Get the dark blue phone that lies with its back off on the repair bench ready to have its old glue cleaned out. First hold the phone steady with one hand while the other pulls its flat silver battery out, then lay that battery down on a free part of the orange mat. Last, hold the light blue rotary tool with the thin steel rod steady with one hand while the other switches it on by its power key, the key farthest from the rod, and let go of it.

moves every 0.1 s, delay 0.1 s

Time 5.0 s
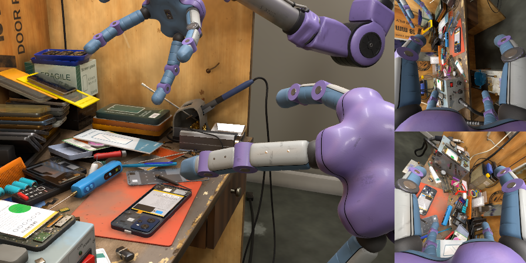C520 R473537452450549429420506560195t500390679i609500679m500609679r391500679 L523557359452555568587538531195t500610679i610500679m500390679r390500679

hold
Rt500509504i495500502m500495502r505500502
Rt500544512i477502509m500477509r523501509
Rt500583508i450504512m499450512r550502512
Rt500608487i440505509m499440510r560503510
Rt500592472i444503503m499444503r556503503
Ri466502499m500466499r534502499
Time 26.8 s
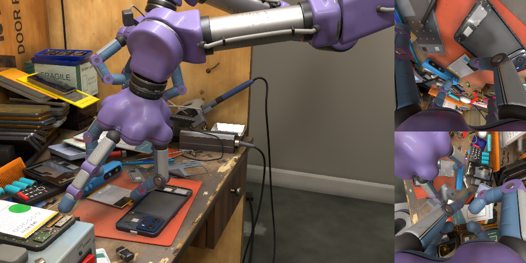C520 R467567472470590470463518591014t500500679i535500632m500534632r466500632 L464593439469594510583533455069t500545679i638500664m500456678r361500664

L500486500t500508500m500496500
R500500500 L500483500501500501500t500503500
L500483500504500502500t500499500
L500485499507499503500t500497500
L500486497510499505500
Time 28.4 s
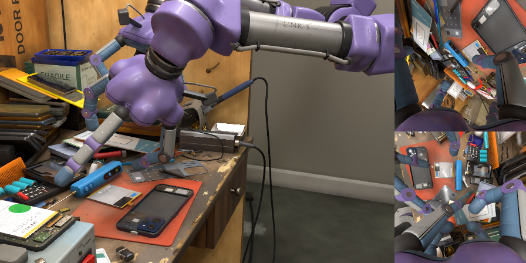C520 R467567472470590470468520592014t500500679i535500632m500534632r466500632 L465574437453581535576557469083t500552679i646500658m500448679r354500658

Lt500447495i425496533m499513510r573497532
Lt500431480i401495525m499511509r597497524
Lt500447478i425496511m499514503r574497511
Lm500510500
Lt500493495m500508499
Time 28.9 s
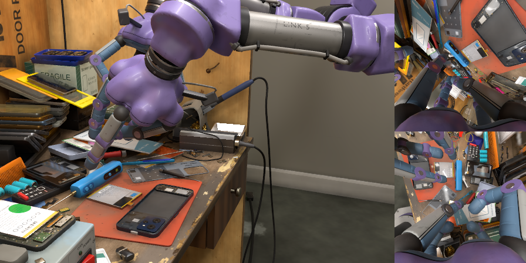C520 R467567472470590470468520592014t500500679i535500632m500534632r466500632 L465574437453581535576557469000t500476664i547495692m499462690r453497692

Lt500502501i488501496m500507497r513501496
Lt500505504i482503485m500510486r515502485
Lt500518513i491504463m501506464r509503462
Lt500523515i504504449m501497453r496503448
Li512503459m501498457r489502459
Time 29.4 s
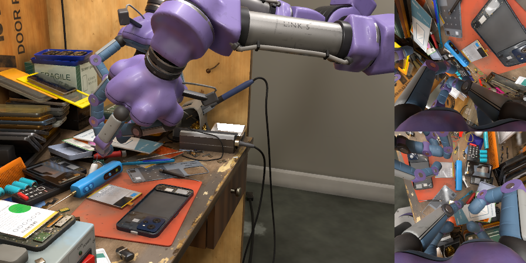C520 R467567472470590470468520592014t500500679i535500632m500534632r466500632 L465574437453581535576557469000t500477664i521498665m499467673r478499665

hold
Lt500506503m500495493r495500494
Li503500498m500497496r497500497
R500501500 Lm500498496
R497506495499500500500 L501504502501501501500i501500499r499500499
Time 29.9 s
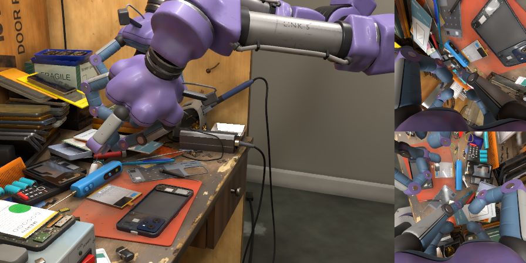C520 R467567472470590470468520592014t500500679i535500632m500534632r466500632 L465574437453581535576557469013t500499678i533500633m500466636r467500633

R493513490497500501500 L501509505501502502500
R488521484495500501500 L502515509502503502500
R485528480494500502500 L502517512503503503500
R485530481494500503500 L503521513504503504500
R487529485495500503500 L504523514504503504500
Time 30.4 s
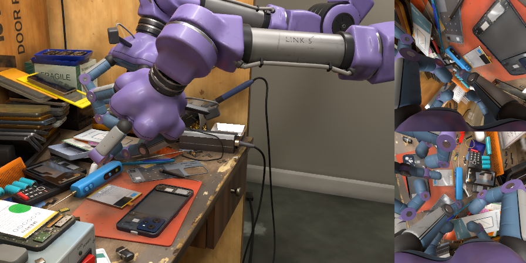C520 R462577464469588463467526591014t500500679i535500632m500534632r466500632 L466581441452578540572561468014t500500679i534500632m500466632r466500632

R491524491497500502500 L503522513503502504500
R495520495 L501519511502502504500
R499516498499500501500 L500515508
R500514500 L498512506501501501500
R500512501 L496510505501500501500
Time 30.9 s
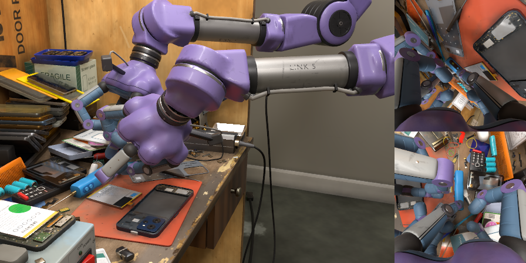C520 R458588461467585460466529589014t500500679i535500632m500534632r466500632 L467591447449574545568566468015t500500679i534500632m500466632r466500632

R500510500 L496510503
R500508500 L495509503
R501509501 L495508502
R501510501 L497506501
hold
